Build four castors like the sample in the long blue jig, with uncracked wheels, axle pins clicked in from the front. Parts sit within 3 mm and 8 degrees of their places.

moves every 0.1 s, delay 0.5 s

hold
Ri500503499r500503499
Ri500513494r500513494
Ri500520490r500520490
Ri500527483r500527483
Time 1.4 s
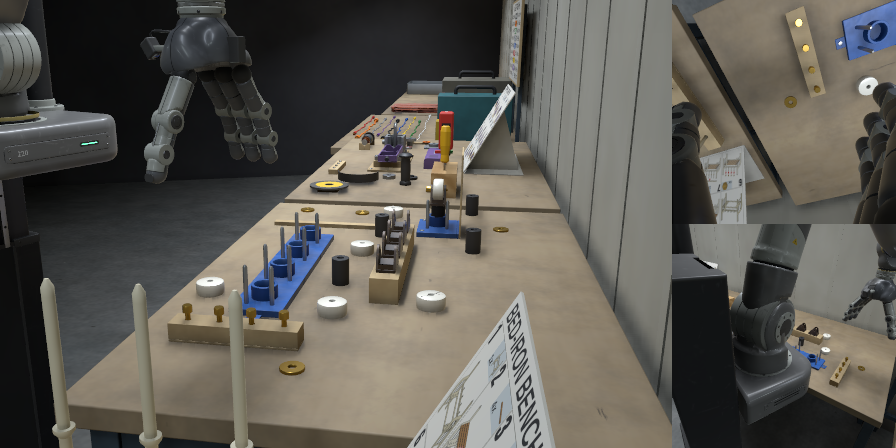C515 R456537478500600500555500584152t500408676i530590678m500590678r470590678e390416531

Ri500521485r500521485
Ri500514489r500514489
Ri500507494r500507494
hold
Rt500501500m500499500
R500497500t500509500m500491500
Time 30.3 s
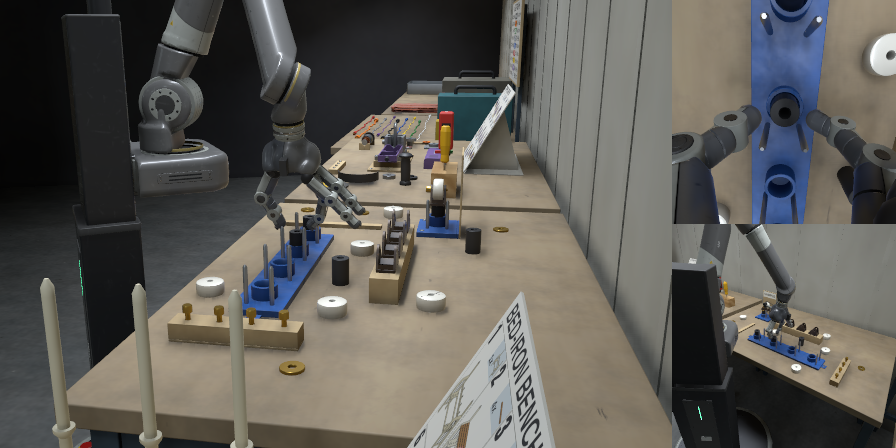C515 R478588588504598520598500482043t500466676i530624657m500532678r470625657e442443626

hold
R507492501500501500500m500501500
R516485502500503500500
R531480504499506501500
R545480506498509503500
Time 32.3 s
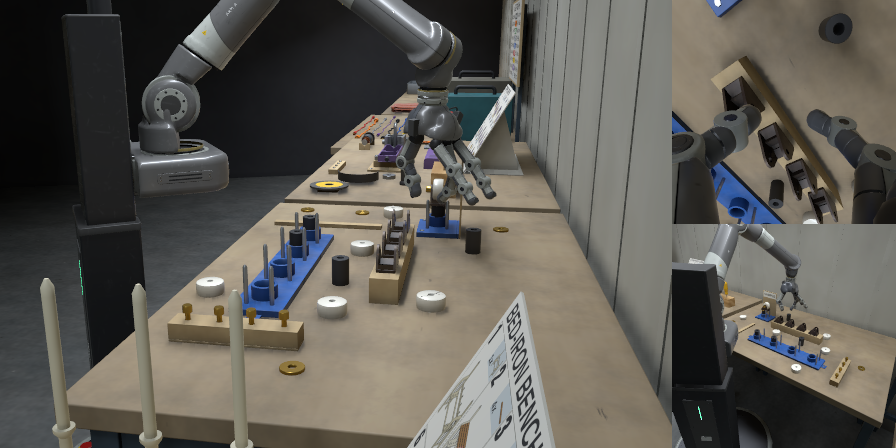C515 R551577598500600503566503425044t500466676i530624657m500533678r470625657e478467643

hold
hold
hold
R500508502
R501516504
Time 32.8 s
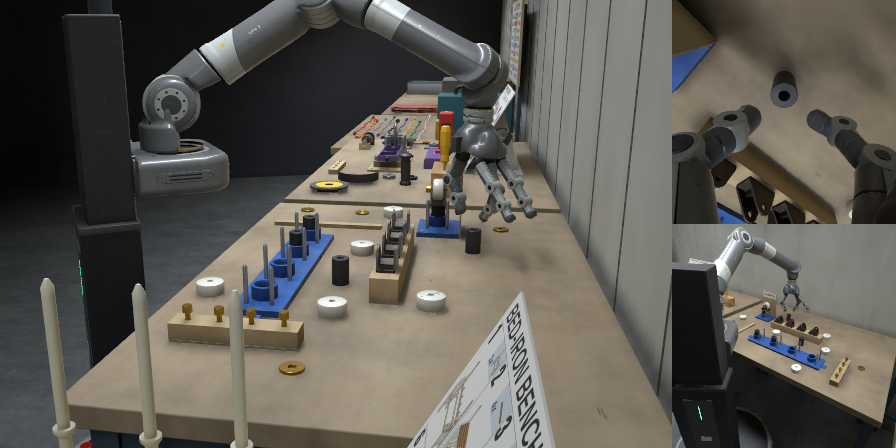C515 R569587600499600500557500418044t500466676i530624657m500533678r470625657e489481644

R501520503
R500520501t500504500m500496500
R499517500m500495500
R500512500t500504500
R500506500t500504500m500495500
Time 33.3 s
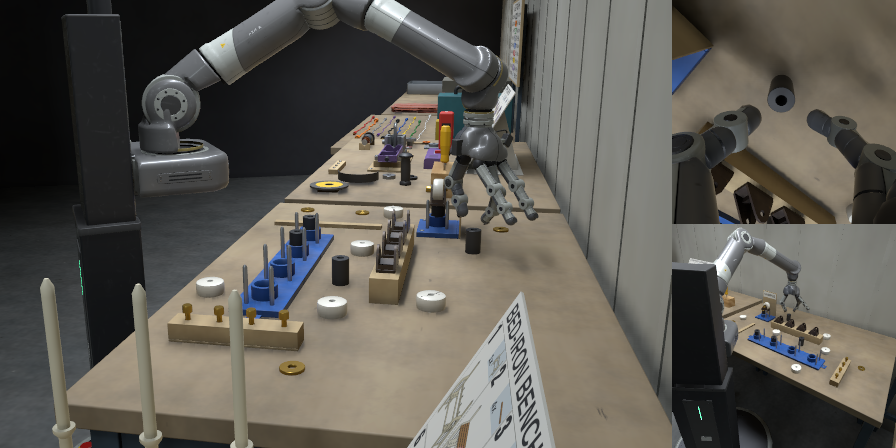C515 R569589600500600500557500418044t500466676i530624657m500533678r470625657e490482644

Rt500504500m500495500
Rt500504500m500495500
Rt500504500m500495500
R500500500t500501500m500501500
Rt500507498i500498502m500488496r500497503
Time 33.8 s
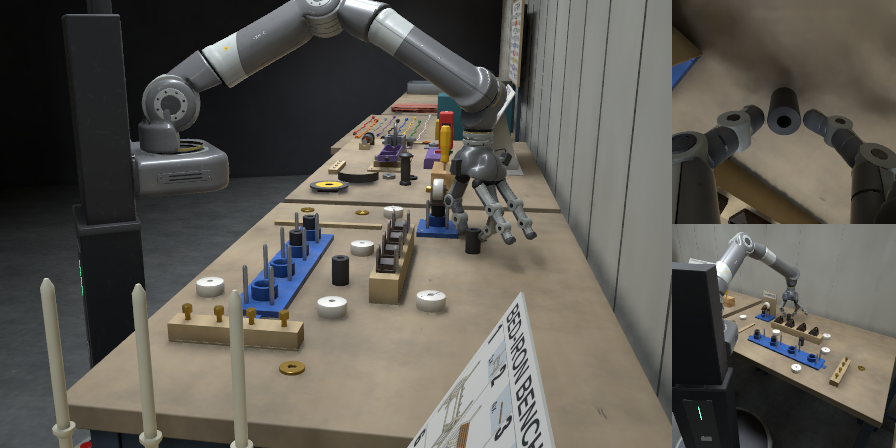C515 R570598601500600500557500418035t500470676i530624657m500528678r470625657e492485644

R500499500t500515495i500495505m500476490r500493506
R500495500t500521492i500493506m500467485r500493506
R499489500i500492506r500492506
R494481498500502500500t500521492i500492506m500468486r500492506
R487475495500506500500i500492506r500492506
R473469489499512500500i500492505r500492505
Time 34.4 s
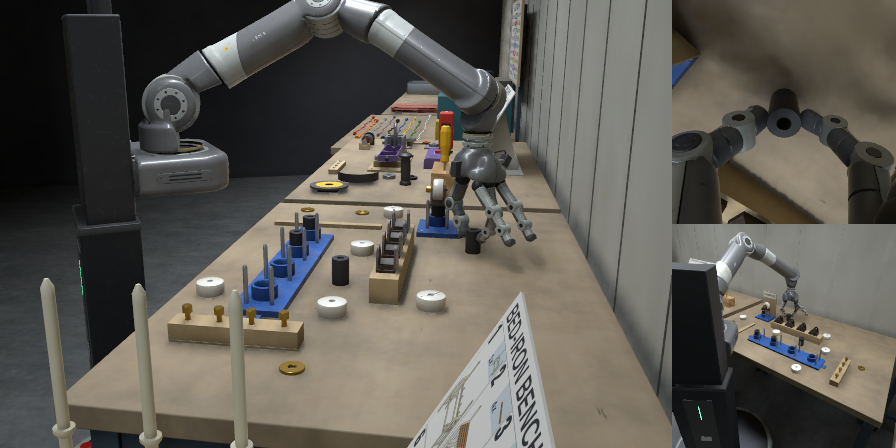C515 R570598601500600500557500418026t500474676i530623659m500523678r470622659e492485644

R460466484498519500500i500492505r500492505
R452466481497525499500i500492505r500492505
R450468480497529499500i500492505r500492505e471472515
R449470480497532500500i500492504r500493504
R448473480497535500500
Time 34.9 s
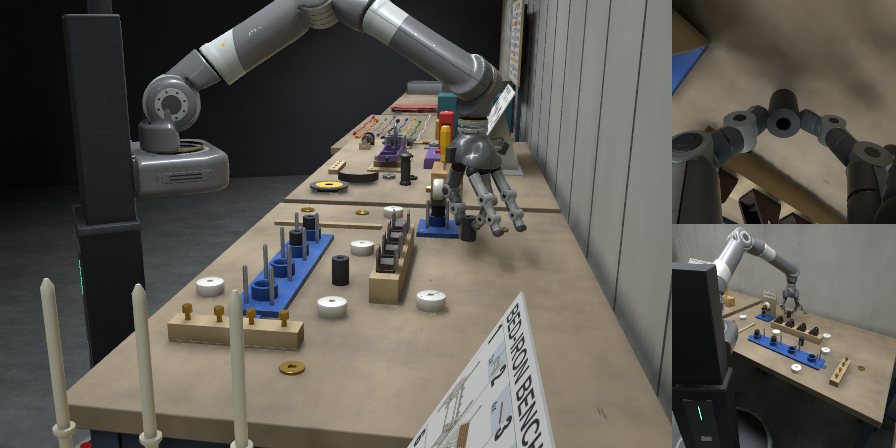C515 R563587598500600499548499412025t500475675i530610668m500522677r470610668e486477646

R446481479497537498500
R445491478496539497500i500497501
R444503478496540497500
R445511479497540497500e497503518
R445514478497540496500e502507517
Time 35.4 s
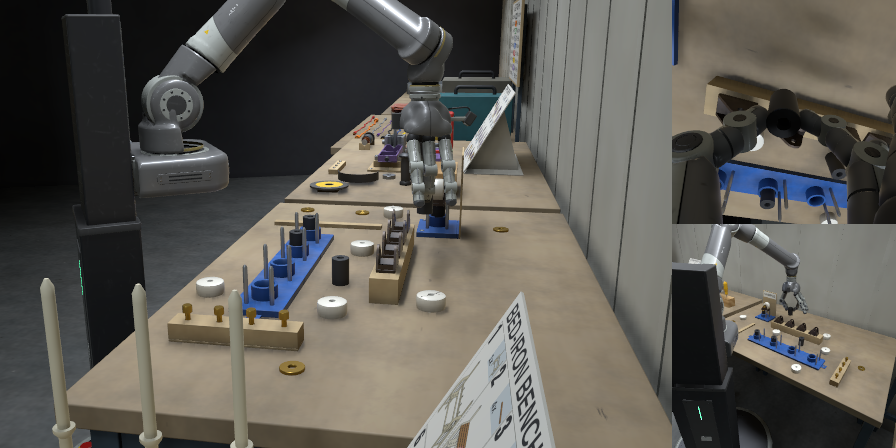C515 R536571587501600493494494400025t500475675i530598675m500522677r470599675e469461653

R445515478496538496500e504507512
R443516478496536495500e506507507
R444517478496533495500e509507501
R447518479497529496500
R453518481497523496500
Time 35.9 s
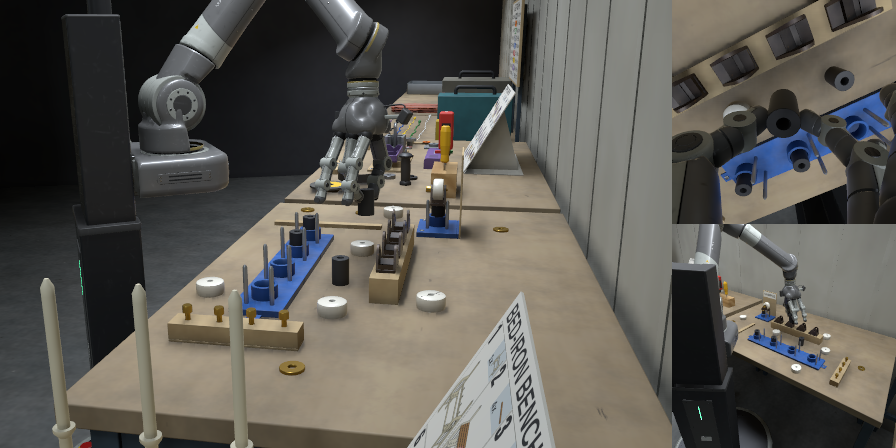C515 R506573575502599487427492432025t500475675i530595676m500522677r470599675e462458660

R467516487498515498500
R481513493499508499500
R493507498
hold
R500499500
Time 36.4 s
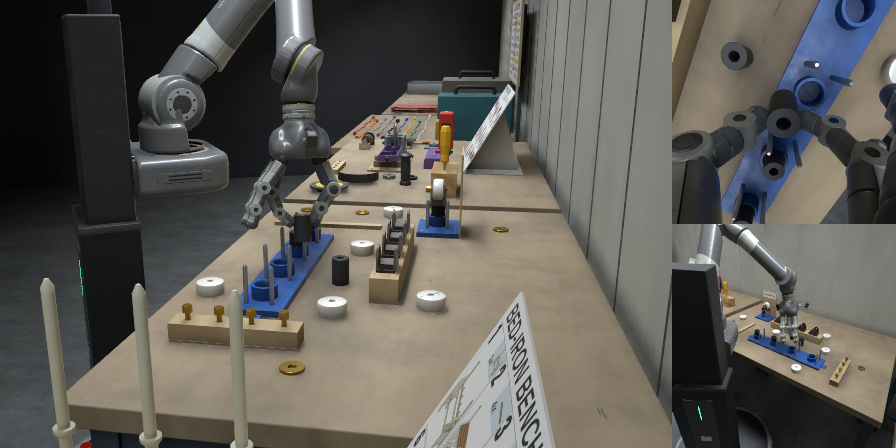C515 R477582563502598480401499485025t500475675i530595676m500522677r470598675e466460658

hold
R500500500
R501504502500500501500
R502508503
R502507503
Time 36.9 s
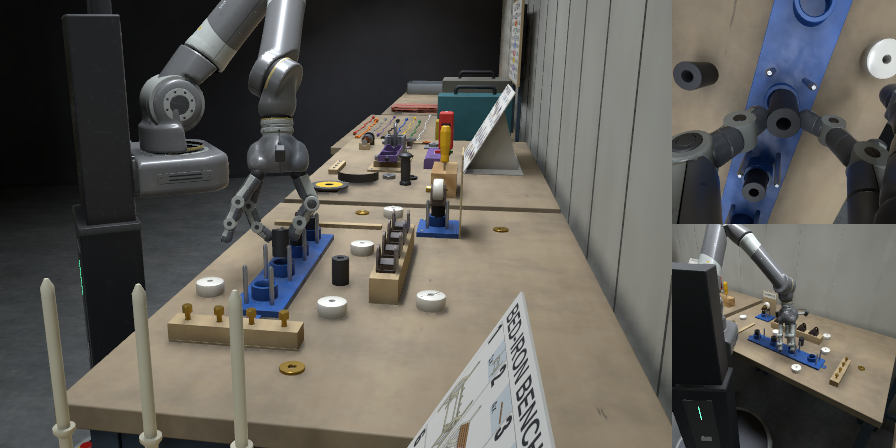C515 R472586561502598479400500492025t500475675i530595676m500522677r470598675e468460655

R500504503502500500500
R499503500507500500500
R500503495512500501500
R501505492513500501500
R501508494511500501500
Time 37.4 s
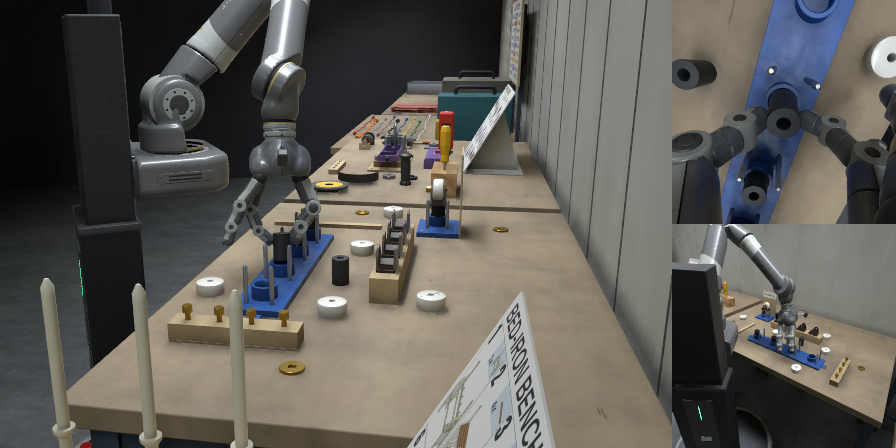C515 R473589562501598479400499492025t500475675i530595676m500522677r470598675e470462655

R500510497507500500500
R500511499t500516494m500476491r500499500
R500507500t500506498m500491497
Rt500499500m500501500r500501500
Rt500498500m500502500r500501500
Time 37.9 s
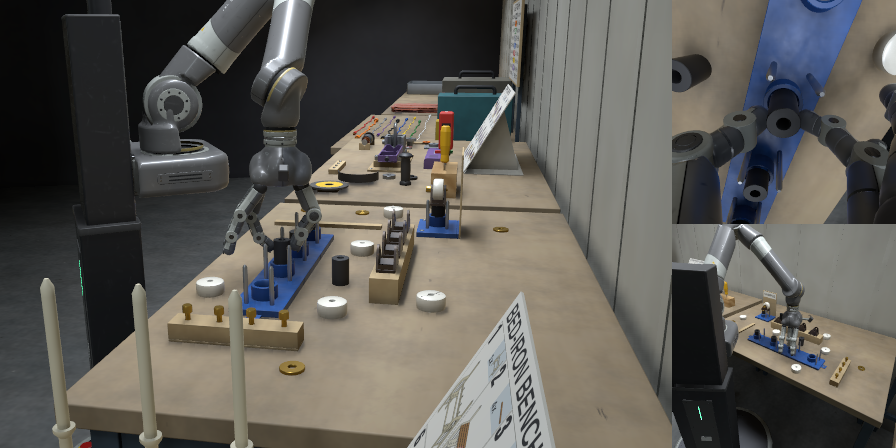C515 R473592560499600497400499492024t500475675i530595676m500522677r470598675e474463641

Rt500497500m500503500
Rt500496500m500503500
Rt500493500i500514493m500506500r500512492
Rt500495500i500520489r500519488
R500500500i500522486m500504500r500520487
R500498500i500514489r500514490
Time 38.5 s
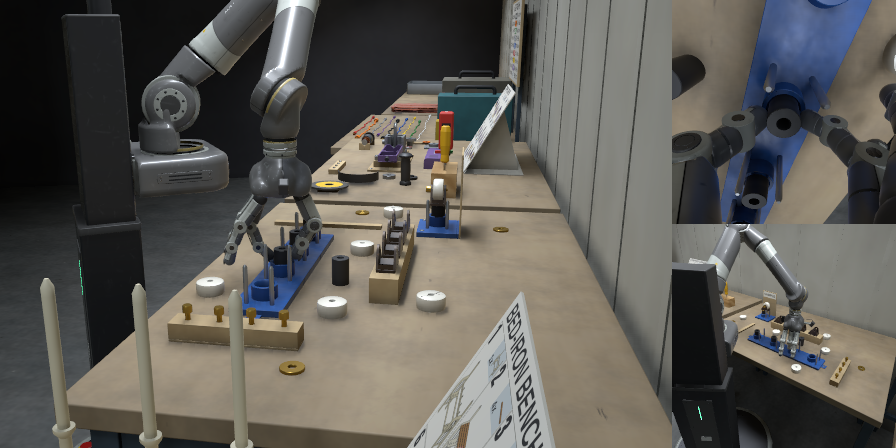C515 R473595560499600500400499492029t500472675i530595676m500525678r470599675e476464637

R500489500i500510492r500507494
R501479500500499500500t500499500i500506495m500501500r500504496
R509470498500494500500i500504497r500503497
R519466496500486500500
R531474493501474500500i500501499
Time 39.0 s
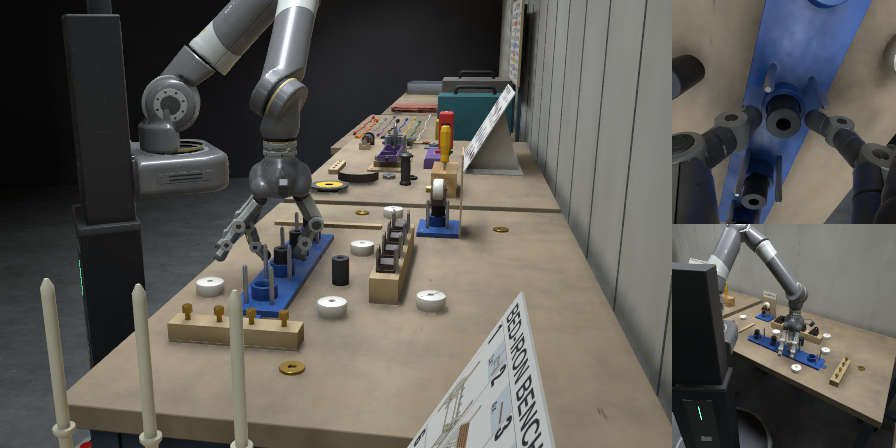C515 R473595560499600500400499492042t500466676i530616664m500531678r470618663e476464637

R539487490501464500500
R542503488500461500500
R540514490500463500500
R530517494500474499500
R518515496500487499500
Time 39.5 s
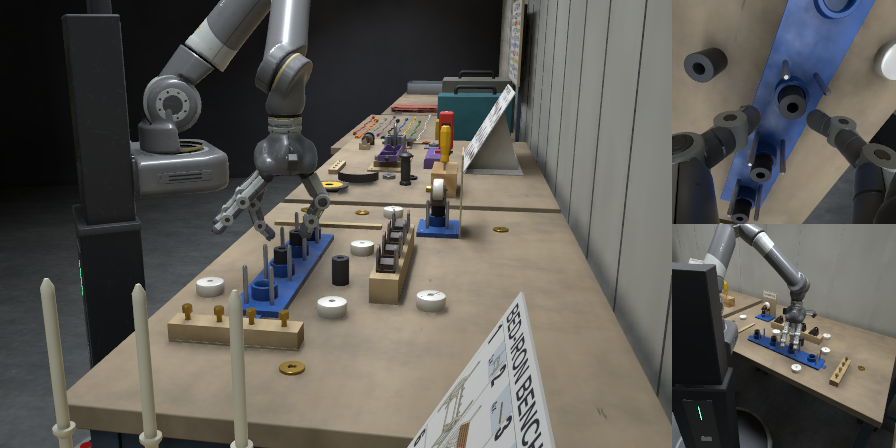C515 R478581559500600499403500477043t500466676i530625657m500532678r470624657e468458641

R507509499500495499500
R502503500
hold
hold
R501508501
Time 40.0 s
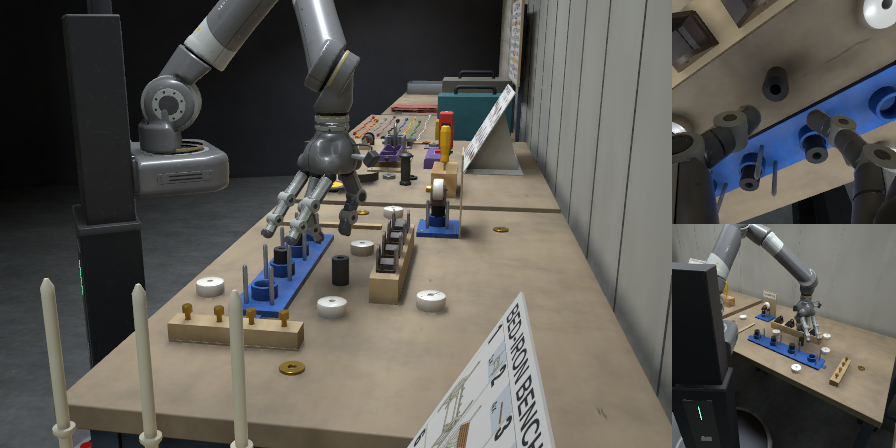C515 R498585554499600500434500425044t500465676i530625657m500532678r470624657e473461632

R502516502
R501520501
R500520500t500504500m500496500
R500517500m500495500
R500512501t500504500m500495500
